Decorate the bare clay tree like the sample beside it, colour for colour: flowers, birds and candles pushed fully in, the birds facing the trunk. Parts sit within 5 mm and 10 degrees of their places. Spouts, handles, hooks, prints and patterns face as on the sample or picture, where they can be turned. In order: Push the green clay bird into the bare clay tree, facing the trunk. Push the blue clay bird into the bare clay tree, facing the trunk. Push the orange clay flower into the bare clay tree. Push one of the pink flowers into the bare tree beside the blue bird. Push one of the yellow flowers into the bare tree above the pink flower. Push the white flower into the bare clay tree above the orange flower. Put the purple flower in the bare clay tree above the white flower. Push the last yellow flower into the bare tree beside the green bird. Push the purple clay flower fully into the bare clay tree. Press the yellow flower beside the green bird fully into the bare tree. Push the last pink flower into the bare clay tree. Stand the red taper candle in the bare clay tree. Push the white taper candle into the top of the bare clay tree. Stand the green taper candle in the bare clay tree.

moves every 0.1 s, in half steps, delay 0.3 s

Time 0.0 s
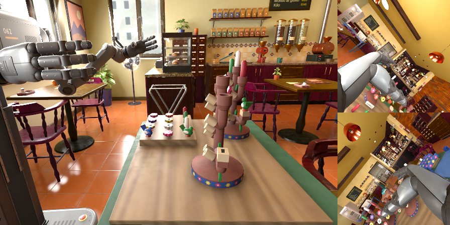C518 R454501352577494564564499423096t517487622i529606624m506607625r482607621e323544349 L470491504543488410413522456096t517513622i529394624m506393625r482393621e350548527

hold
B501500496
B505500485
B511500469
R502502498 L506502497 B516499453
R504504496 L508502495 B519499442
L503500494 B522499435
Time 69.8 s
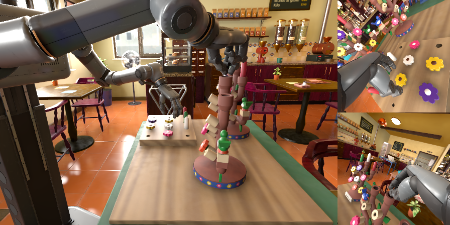C518 R538511373529583548583453531000t516540622i524551625m506550624r487541561e417500339 L502573462502600502423500564054t517489623i527418625m506418624r487460567e407536523

L500518500i500505500m500504500
Lt500497500i500505500m500504500
L500502500t500497500i500505500m500504500
Lt500496500i500505500m500504500
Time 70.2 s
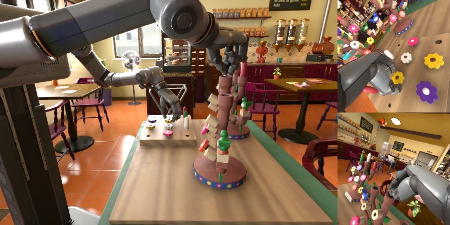C518 R538511373529583548583453531000t516540622i524551625m506550624r487541561e417500339 L502578461502600502423500564042t517483623i526424625m506424624r487460567e406538523

Rt500502500 Lt500501500i500499500m500504500
Li500499500m500504500
Lm500504500
Lm500504500
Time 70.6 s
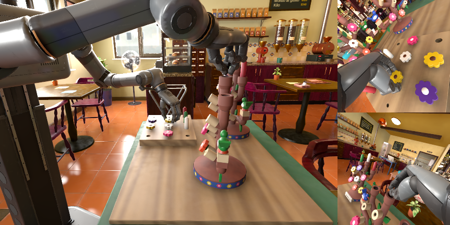C518 R538511373529583548583453531000t516540622i524551625m506550624r487541561e417500339 L502579461502600502423500563036t516481623i526429625m506429624r487460567e406538522

Lm500504500
Lt500498500i500501500m500499500
Lt501488499i500506499m500503499r500500499
Lt502482497i499508498m500505497r500500497
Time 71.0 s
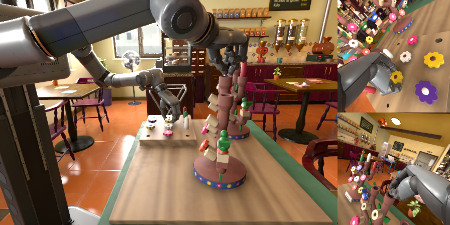C518 R538511373529583548583453531000t516541623i524551625m506550625r487541561e417500339 L502579461502600502423500563036t516483623i526428625m506433624r487460567e406538522

Lm500507497
L500498500t502481496i499510498m500508497r500500497
L500490500t502478494i499511497m500509497r500500497
L500478500t502477494i499512497r500500497
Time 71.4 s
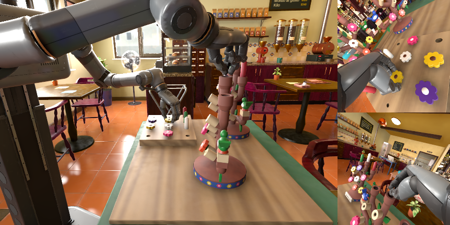C518 R538511373529583548583453531000t516541623i524551625m506550625r487541561e417500339 L502579461502600502423500563031t516480623i526430625m506434624r487460566e406538522

L500468500t502475493i499514496m500511496r500500497
L500460498500500498500i499515497m500512496r500500497
L501448494501504490500t503475493
L504438485502510482500t503474493r500499498
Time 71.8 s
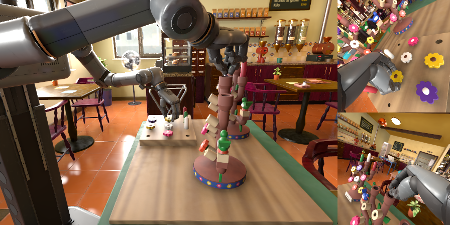C518 R538511373529583548583453531000t516541623i524551625m506550625r487541561e417500339 L502576462502600502423500563029t516478623i526429624m506435624r487460562e406537523

L509430473501514476500t504473492i499515496m500512495r500499498
L514426458501516472500t504472492i499516496
L517430448501516470500i499516495r500499499
L518436440503516470500t504471491m500513495r500499499
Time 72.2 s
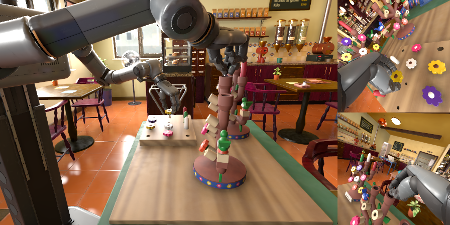C518 R538511373529583548583453531000t516541623i524551625m506550625r487541561e417500339 L503565460509600502425505566029t516478623i526430625m506435624r487459559e408535524

L517442434503516470500t504470491i499517495
L515446430501516468500t504469490r500499499
L510452427501518468500
L510456423501518470500t504467489i499518495m500514494
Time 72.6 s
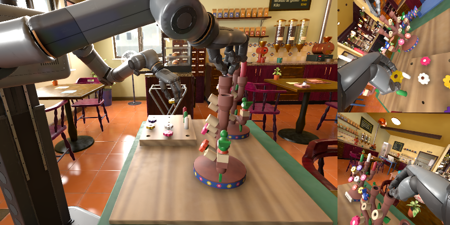C518 R538511373529583548583453531000t516541623i524551625m506550625r487541561e417500339 L507550449531595501437520575029t516478623i526430625m506436624r487458557e413535523

L507460419501516470500
L505464417501516470500
L503470417501516470500
L503474415501516470500e525520449
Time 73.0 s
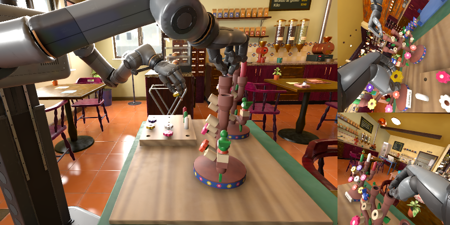C518 R538511373529583548583453531000t516541623i524551625m506550625r487541561e417500339 L511539433553585498453531583029t516478623i526430625m506436624r486457556e421537518

L505482413501518470500e523520447
L511492414501518468500
L522506423501516470500
L531516434501514472500
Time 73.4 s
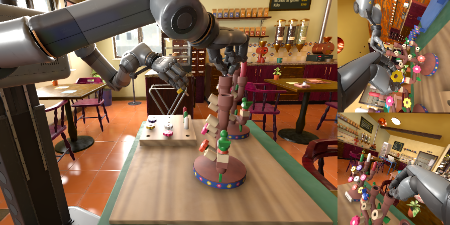C518 R538511373529583548583453531000t516541623i524551625m506550625r487541561e417500339 L513531414570571491472539588029t516478623i526430625m506436624r486457556e428541508

L532520456502512478500
L526520477501508486500
L517512494499504494500
L508504499
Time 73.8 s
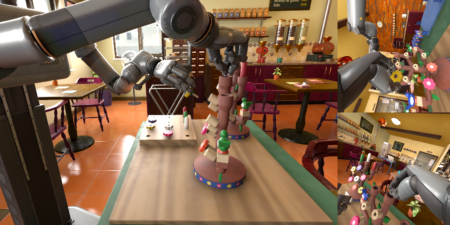C518 R538511373529583548583453531000t516541623i524551625m506550625r487541561e417500339 L518531396583553483492541591029t516478623i526430625m506436624r486457556e432544497

L502500502
hold
hold
hold
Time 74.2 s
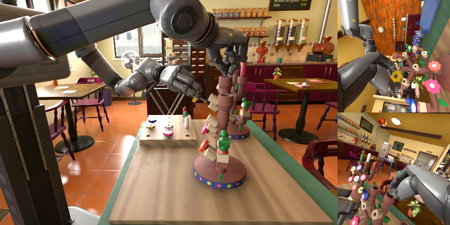C518 R538511373529583548583453531000t516541623i524551625m506550625r487541561e417500339 L522534393585548480498541591028t516478623i526430625m506436624r486457556e434544495

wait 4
L506504501498502504500
L512506501499504506500
L512506499499504506500
R500502500 L512506499
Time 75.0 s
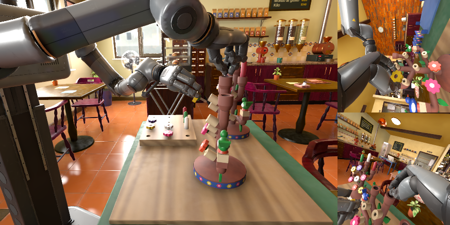C518 R538511373529583548583453531000t516541623i524551625m506550625r487541561e417500339 L523534393585549480498541591028t516478623i526430625m506436624r486457556e434544495

R502514498498500500500 L512506497
R504528498498500502500 L510506495
R506536497 L514510495
R506546495499500506500 L523516493
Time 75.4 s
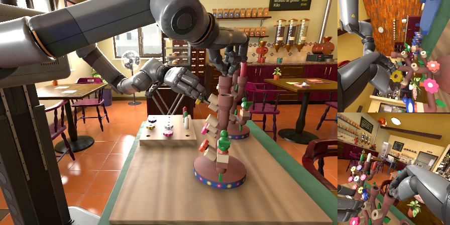C518 R538512373529583548583453531000t516541623i524551625m506550625r487541561e417500339 L526536393583551478498542591029t516478623i526430625m506436624r486457556e436542496

R508548495 L529518491
L529520491
R510546495 L523516493
hold
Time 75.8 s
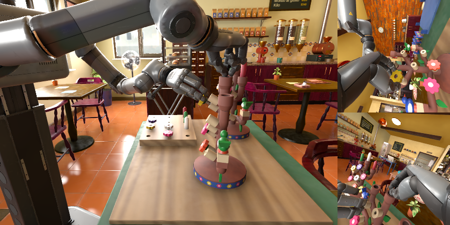C518 R538512373530583547582453531000t515541623i524551625m506552624r487541561e418499341 L528537392583551478499542591028t516478623i526430625m506436624r486457556e438542494

hold
hold
R506534495501502506500 L510508497t502483496i499509498m500507497
R504522498 L508506499500500500500t500499500i500501500m500501500
R504508498502500504500 L504502500t500501500i500499500m500499500
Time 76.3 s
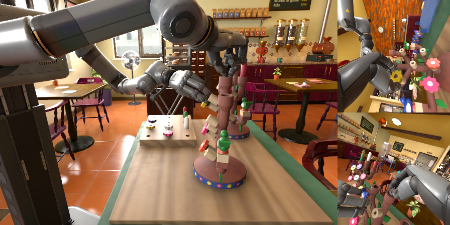C518 R538513373530583547582452531000t515541623i524551625m506552623r487541561e419499341 L530538392583551478499542591028t516478623i526430625m506436624r486457556e439542493

R502494500 L498500502t500501500i500498500m500499500
R500492500502500500500 L490496503502498498500t500501500i500498500m500498500
L484492504t500502500i500497500m500497500
L480488504500498496500t501502500i500497500m500492500r500501504
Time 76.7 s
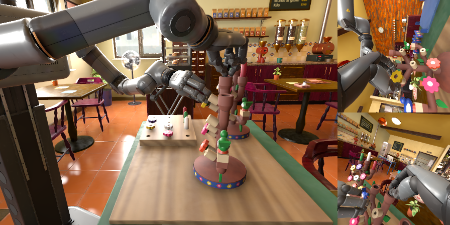C518 R538512373530583547583453531000t515541623i524551625m506551624r487541561e418500339 L530538392583551477499542591032t516480624i526429625m506435624r486457556e438542493

L482488504502496496500t501501500i500498500m500493500r500503506
L490494503t501499500i500501500r500502507
L498500500500500498500m500499500r500501506
Lt500498500r500500505
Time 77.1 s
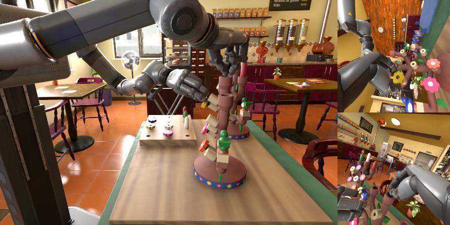C518 R538511373530582548583452530000t515540623i524551625m506550625r487541561e417500339 L527536392584549479499542591037t516482624i526426625m506431624r486457557e436543494

hold
hold
hold
R498500502
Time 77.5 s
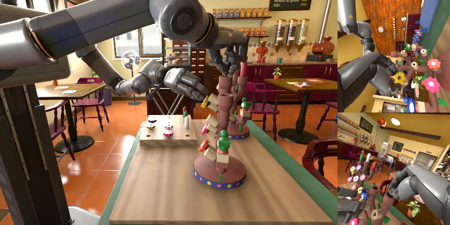C518 R539511373530582548583452530000t515540623i524551625m506550625r487541561e417500339 L526536393585548480498541591038t517481624i526426625m506426624r487460564e435544494

L498502498
R500500500
hold
hold
